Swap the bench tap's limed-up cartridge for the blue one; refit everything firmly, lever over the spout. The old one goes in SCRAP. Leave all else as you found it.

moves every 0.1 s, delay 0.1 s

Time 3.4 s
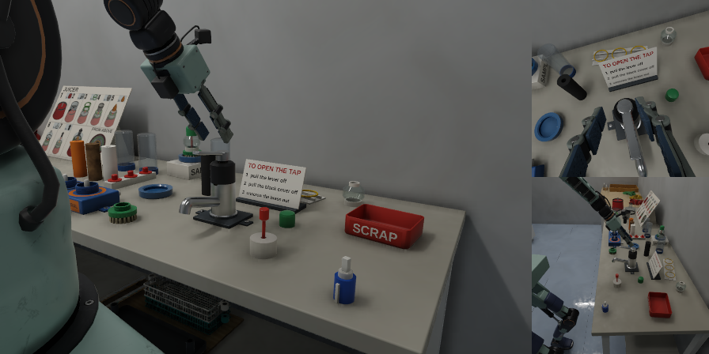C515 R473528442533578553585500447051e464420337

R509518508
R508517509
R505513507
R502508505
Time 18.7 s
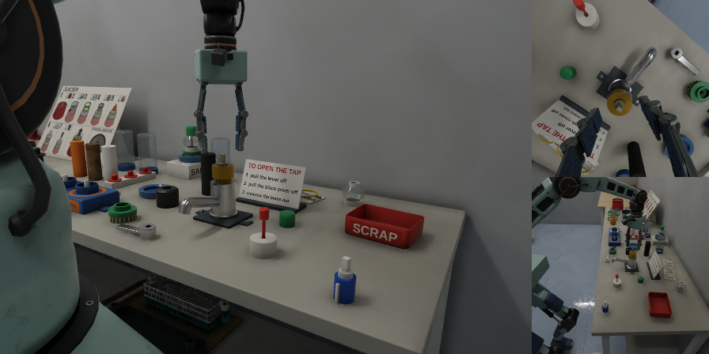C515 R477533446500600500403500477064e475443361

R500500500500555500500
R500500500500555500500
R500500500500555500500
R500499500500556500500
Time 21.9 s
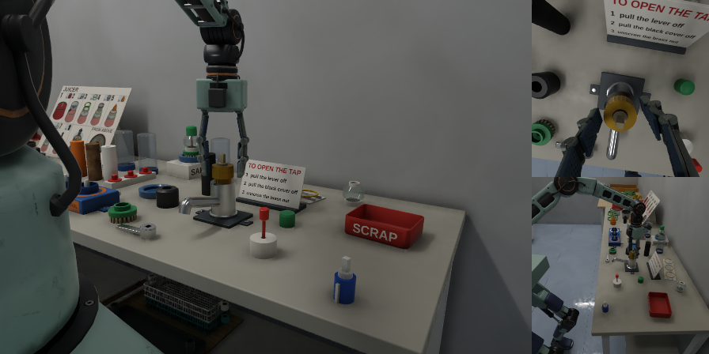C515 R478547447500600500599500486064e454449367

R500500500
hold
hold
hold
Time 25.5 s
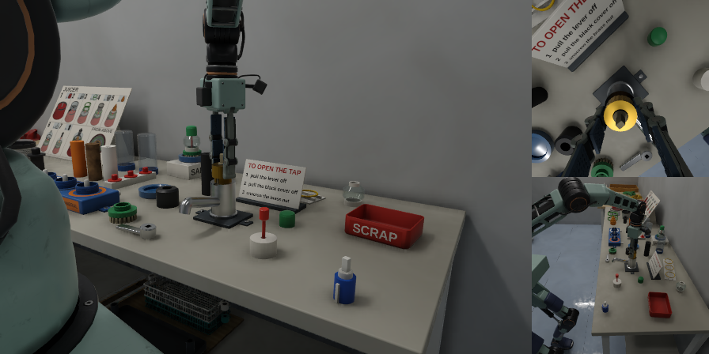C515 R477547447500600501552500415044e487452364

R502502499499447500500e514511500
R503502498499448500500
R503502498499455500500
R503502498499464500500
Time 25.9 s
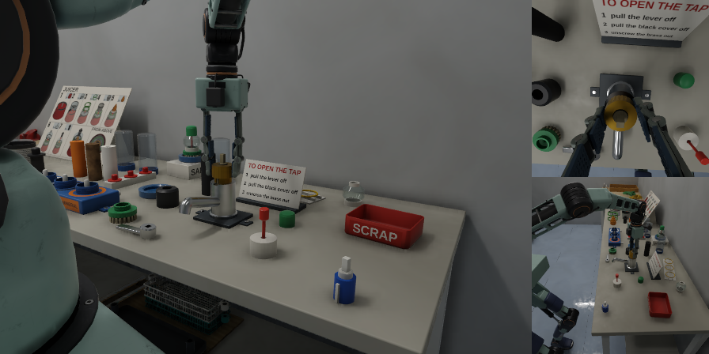C515 R477546447500600500597500477044e492456364

R503502498500480500500
hold
R503502498499499500500
hold
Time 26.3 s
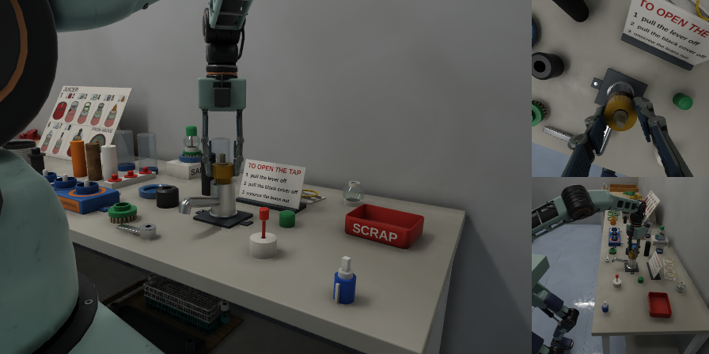C515 R477546448500600501599500512044e494457363

hold
R503502498499501500513
hold
hold
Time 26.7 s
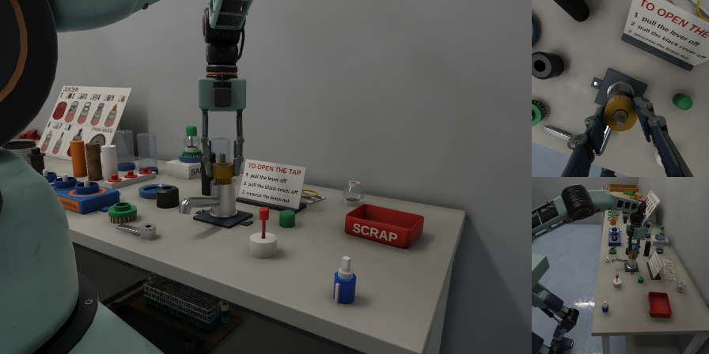C515 R477546447500600500599500512047e494457364

hold
R499501500500503500500
R500500500500515500500
R500500500500530500500
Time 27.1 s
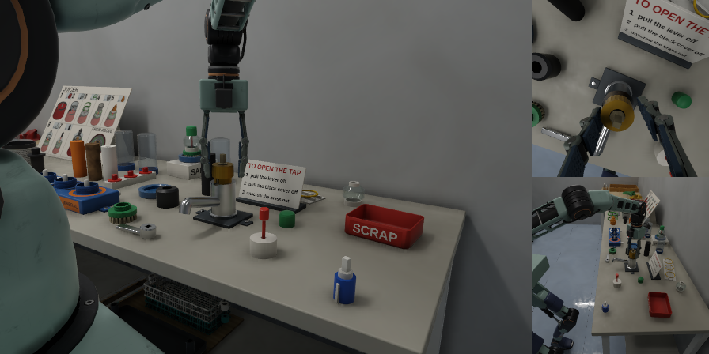C515 R478547447500600500600500507057e494457363

R499500500500543499500
R499500500500551499500
R500499500500554500500
R500499500500554500500
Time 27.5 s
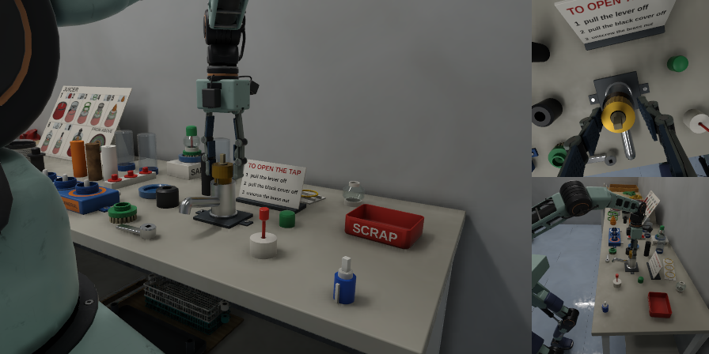C515 R478547447500600500582500443057e491455364

R500499501500555500500
R499500500500555500500
R500500500500555500500
R499500500500555500500
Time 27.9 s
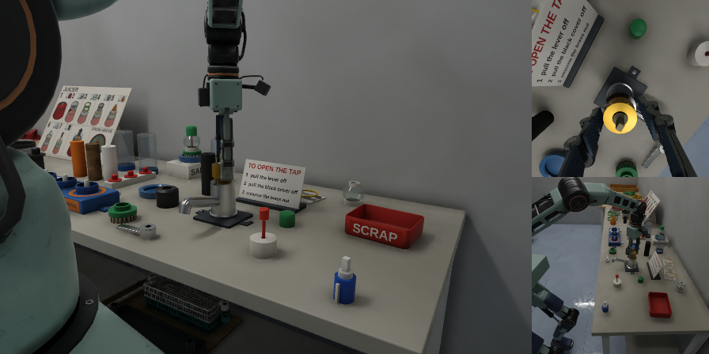C515 R478547447500600500515500401057e486452364

R500500500500555500500
R500500500500555500500
R500499500500556500500
R499500500500555500500
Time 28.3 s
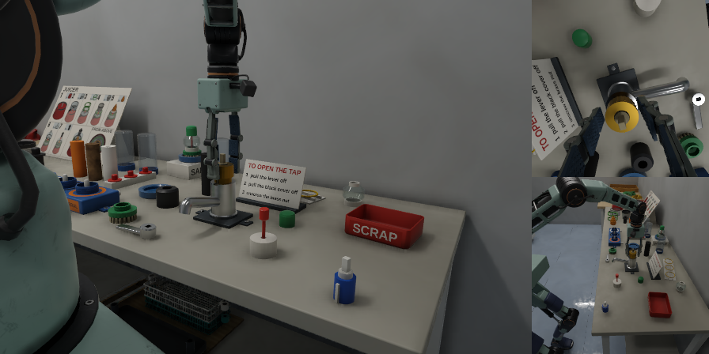C515 R478547447500600500437500422057e481449364

R499500500500555500500
R500500500500554500500
R500500500500555500500
R500500500499556500500
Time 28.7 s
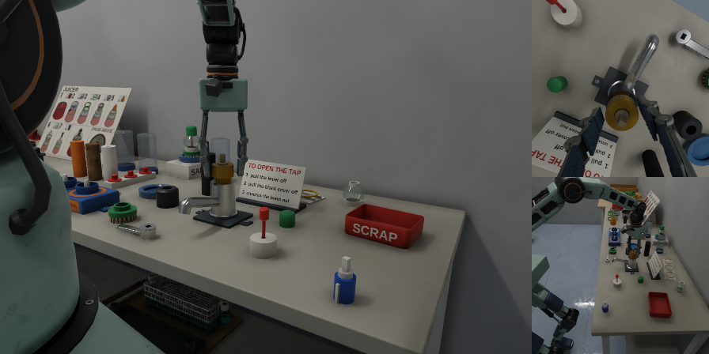C515 R478547447500600500400500494057e475447364

R500500500499555500500
R500500500500554500500
R500499501501555500500
R500500500500555500500
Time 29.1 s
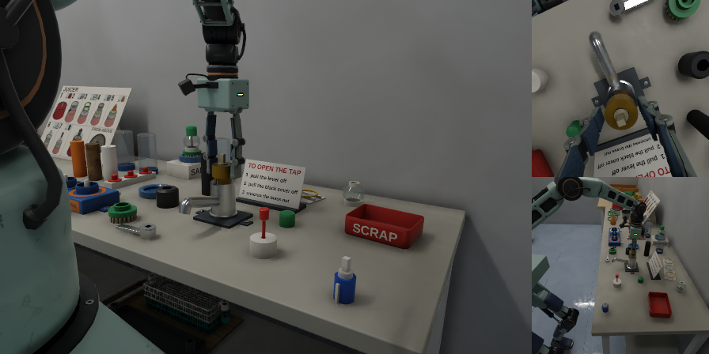C515 R478547447500600500429500570057e470447365

R499500500500555500500
R499500500500555500500
R500500500500555500500
R500500500500555500500
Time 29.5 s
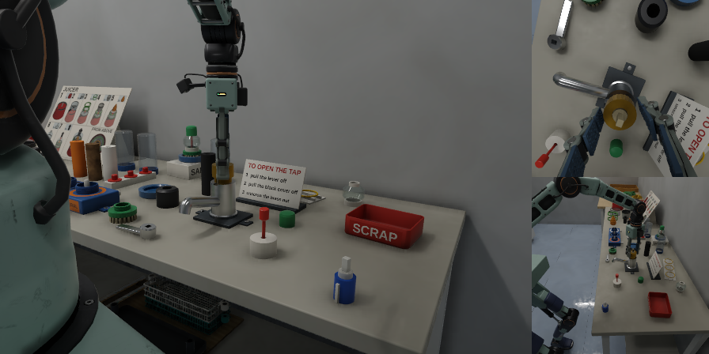C515 R478547447500600500494500600057e464447366

R500500500500555500500
R500500500500555500500
R500500500500556500500
R499500501500555500500
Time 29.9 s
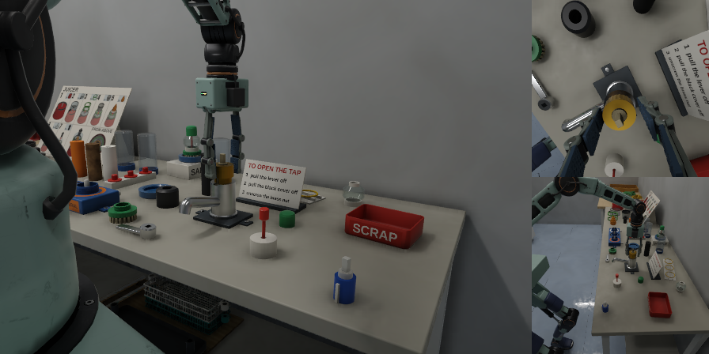C515 R478547447500600500576500565057e459448367

R499500500500555500500
R500500500500552500500
R500500500500535500500
R500500500500518500500
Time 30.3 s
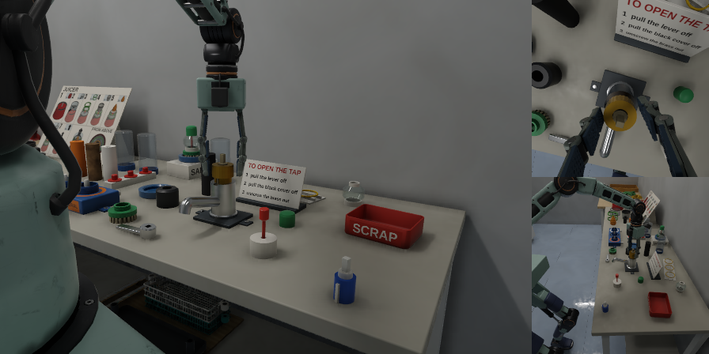C515 R478547447500600500600500492057e454449367

hold
hold
hold
R500500500500500500476
hold
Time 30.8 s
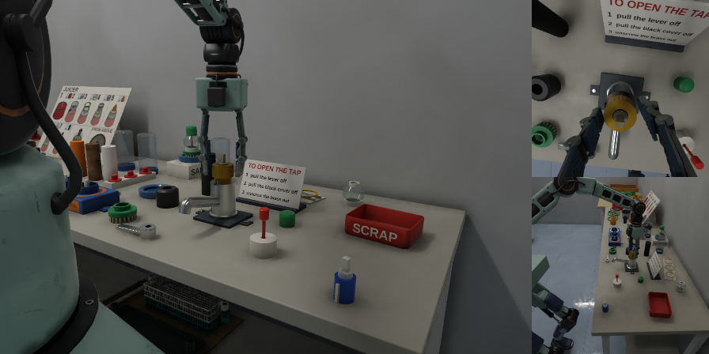C515 R478547447500600500599500483057e453449368

hold
hold
hold
hold
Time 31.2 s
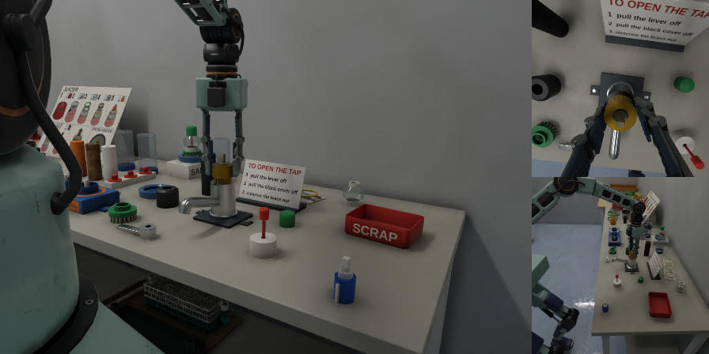C515 R478547447500600500598500483045e453449367

hold
hold
R500500500500485499500
R500500500500470499500
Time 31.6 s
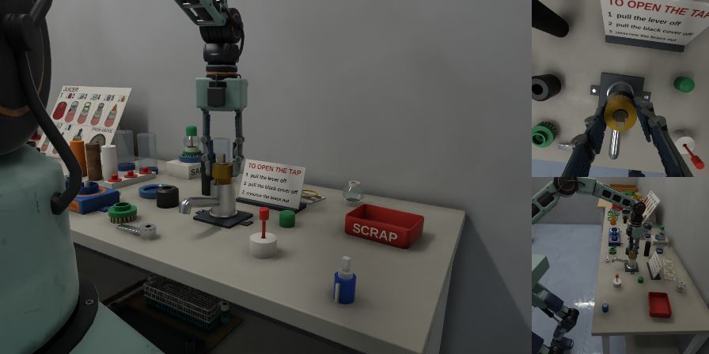C515 R478547447500600500598500483044e453449367

R500500500500458499500
R501500500500451499500
R501501500500447499500
R501501500500446499500
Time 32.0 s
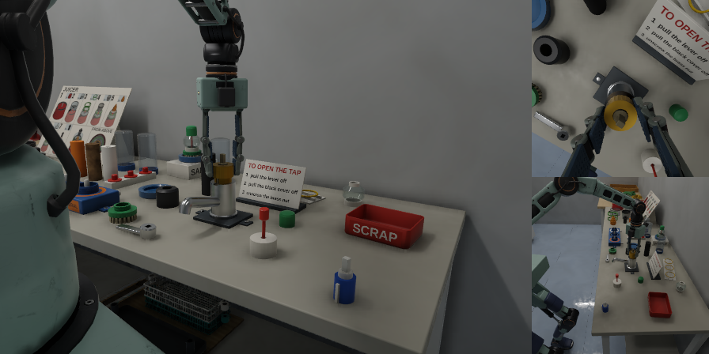C515 R478547447500600500592500539044e456448367

R501501500500446499500
R502501500500447499500
R502501500500446500500
R502501500500446500500
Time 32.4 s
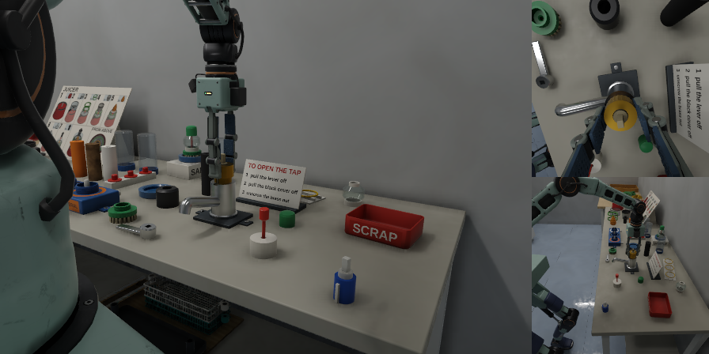C515 R478547447500600500535500594044e461447366

R502501500500448500500
R502501500500447500500
R503501501500447500500e517501498
R503501501500447500500
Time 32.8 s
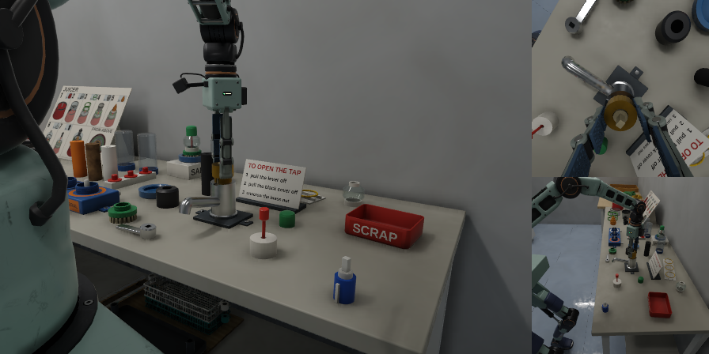C515 R477547447500600500456500590044e466447366

R503501501500446500500
R503501501500447500500
R503501501500447500500
R503501501500447500500
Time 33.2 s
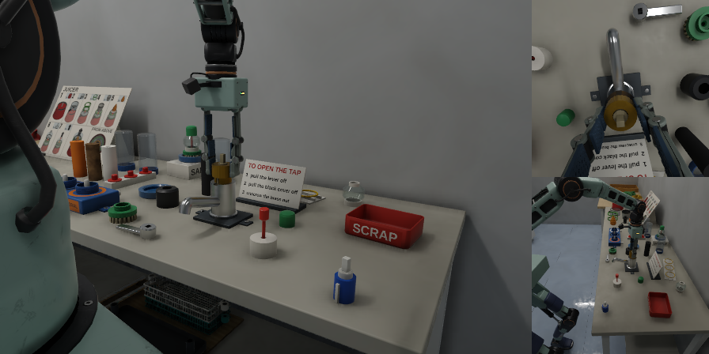C515 R477546447500600500405500530044e473447365

R502501501500447500500
R502501501500447500500
R502501501500447500500
R502501501500448500500
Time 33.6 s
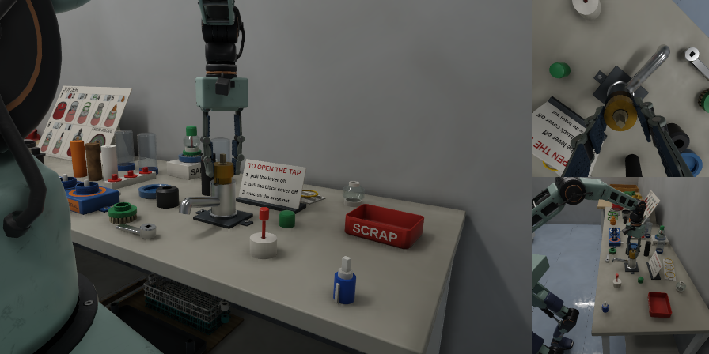C515 R478546447500600500412500452044e478448364

R502501501500447500500
R502502500500446500500
R502502500500446500500
R502502500500447500500
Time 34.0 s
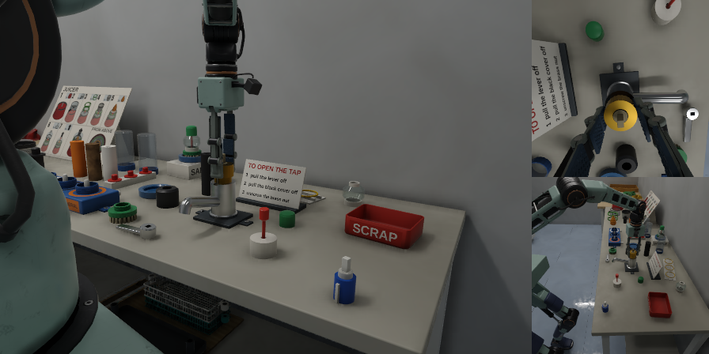C515 R478546447500600500474500404044e483450364

R502502500500447500500
R502502499500447500500
R502502499500447500500
R502502499499448500500
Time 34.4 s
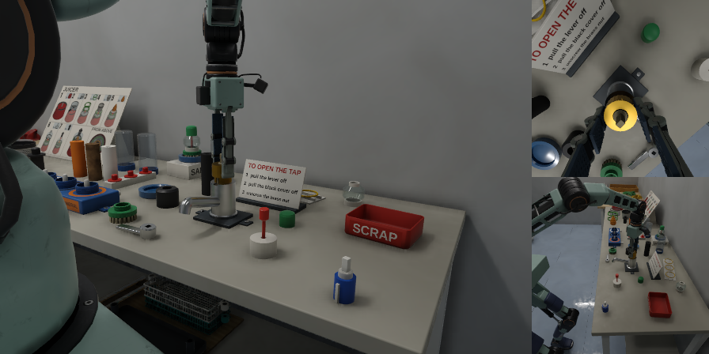C515 R477546447500600500542500409044e487452364

R502502499499447500500
R503502498500448500500
R503502498500455500500
R503502498499464500500e509508500
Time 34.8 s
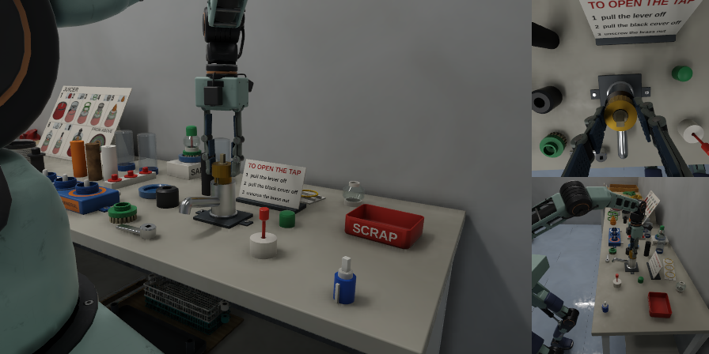C515 R477546447500600501597500476044e491455363

R503502498499480500500
R503502498499493500500
hold
hold
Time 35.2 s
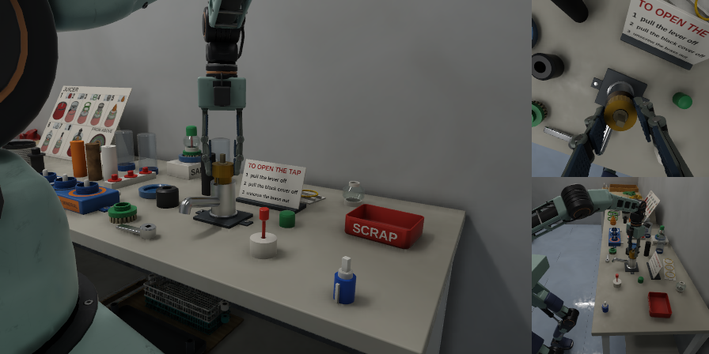C515 R477546448500600501599500511044e494457363

R503502498499501500512
hold
hold
hold
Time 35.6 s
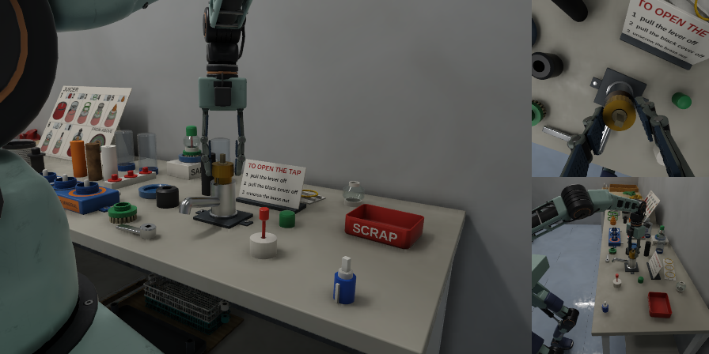C515 R478546447500600500599500511049e494457363

R499501500500503500500
R499501500500514500500
R500500500500528500500
R500499500500541499500
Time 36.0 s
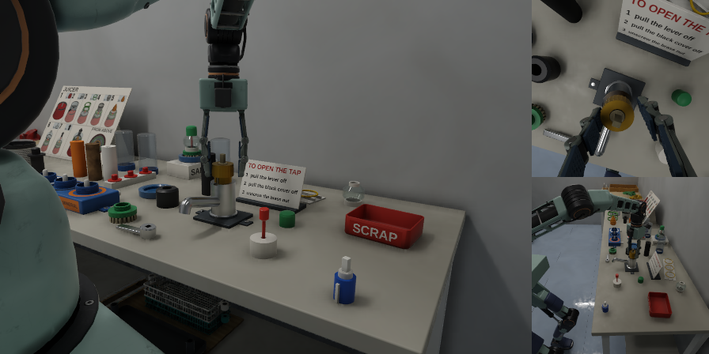C515 R478547447500600500600500502057e494457363

R499499500500549500500
R499500500500552500500
R500500500500552500500
R500500501500553500500
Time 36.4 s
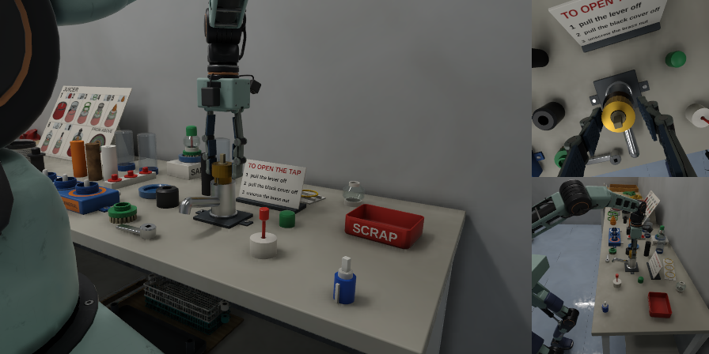C515 R478547447500600500579500438057e490454364

R500500500500552500500
R500499500500552500500
R499499500500552500500
R500500500500552500500
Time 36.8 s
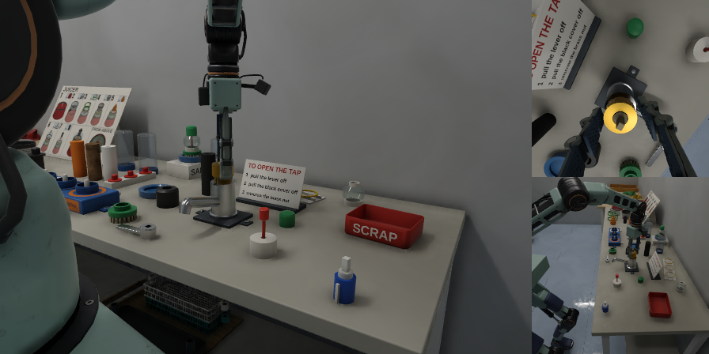C515 R478546447500600500520500402057e485451364

R500500500500553500500
R500500500500553500500
R499500500499552500500
R500500500499551500500
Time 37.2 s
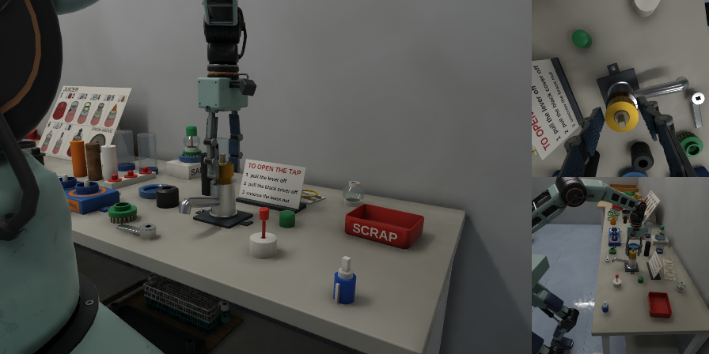C515 R478546447500600501436500423057e480449364

R500500500500552500500e492498501
R500499500500553500500
R500500500500552500500
R499500501500551499500
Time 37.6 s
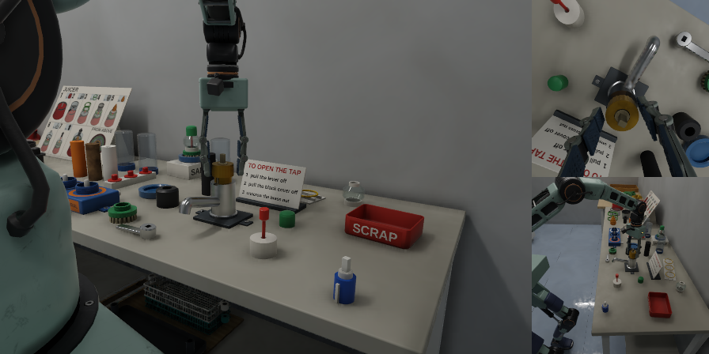C515 R478546447500600500400500491057e476448364

R500500501500552500500
R500500500500552500500
R500500500500553500500
R499500500500553500500
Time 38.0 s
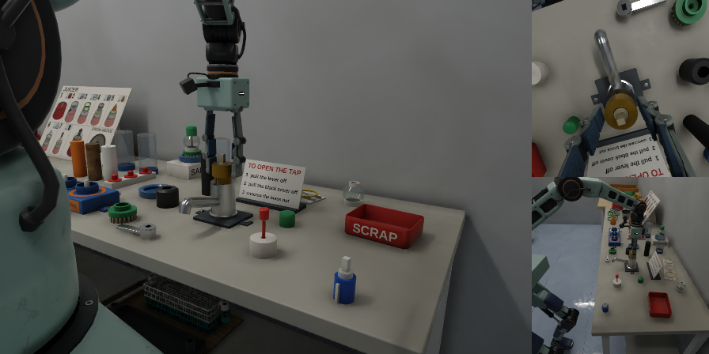C515 R478546447500600500417500556057e470447365

R500500500500552500500
R500500500500552500500
R499500500500552500500
R500500500500552500500
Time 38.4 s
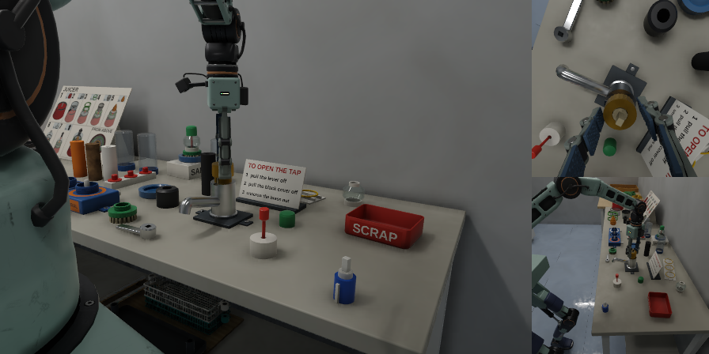C515 R478547447500600500491500600057e465447366

R500500500500552500500
R500500500500552500500
R499500500500552500500
R500500500500553500500
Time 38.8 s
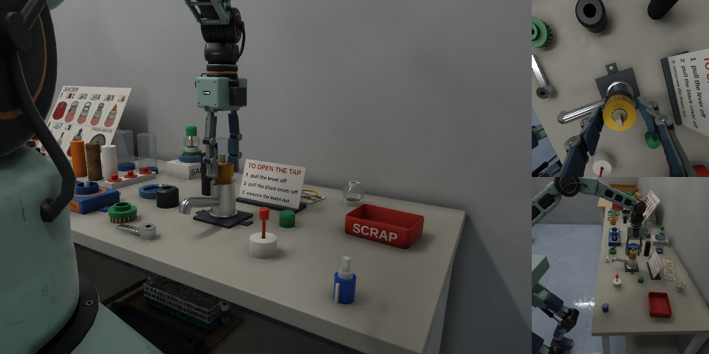C515 R478546447500600500565500576057e460448366

R500500500500549499500
R500500500500533499500
R500500500500518500500
R500500500500507500500
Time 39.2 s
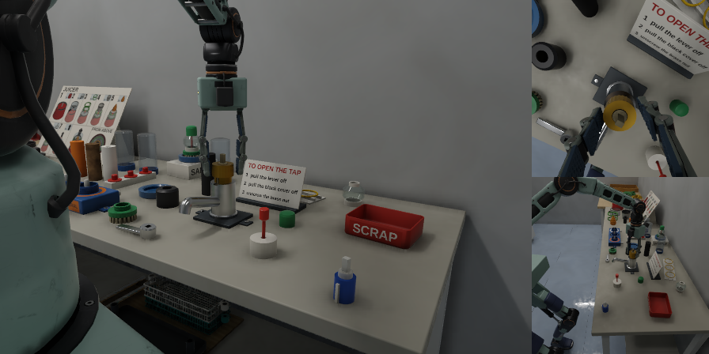C515 R478546447500600500598500519057e455449367

hold
hold
R500500500500500500477
hold
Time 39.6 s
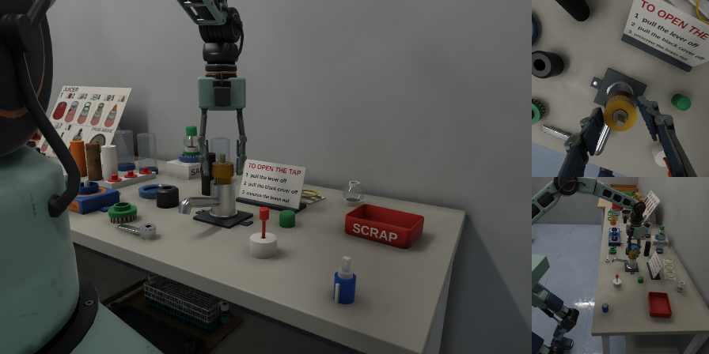C515 R478546447500600500599500512057e455449367

hold
hold
hold
hold
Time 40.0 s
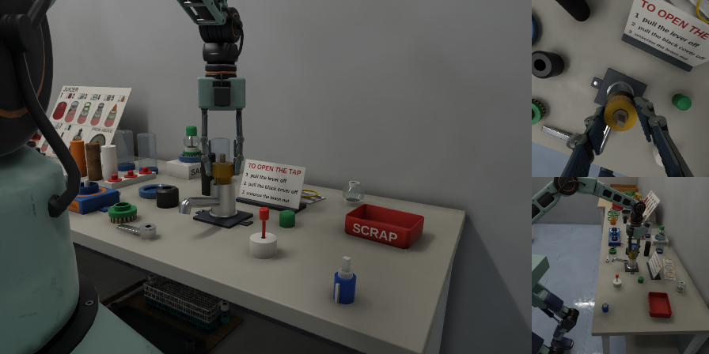C515 R478546447500600500599500512045e455449367

hold
hold
R501500500500485500500
R501500500500469500500
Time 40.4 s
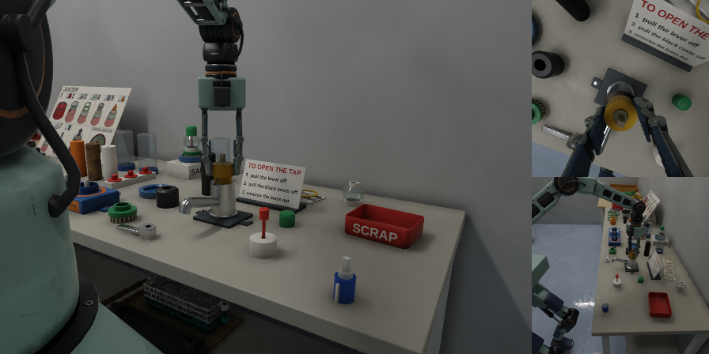C515 R478546447500600500599500512045e455449367

R501500500500457500500
R501500500500450500500
R501500500500446500500
R501500500500445500500
